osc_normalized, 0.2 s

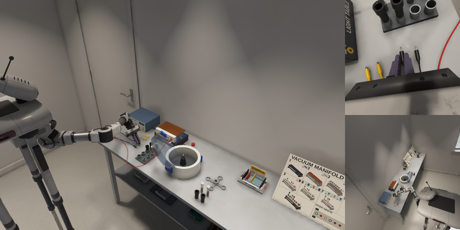R 788 -215 31, -2 -62 -79, -100 3 0, 11. Base. Camera -134 -1388 1177, 64 56 -52, 65 -76 -1

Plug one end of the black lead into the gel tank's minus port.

[0.003, -0.074, 0.186, 0.000, 0.000, 0.228, 1.00, 0.000, 0.000, 0.000]
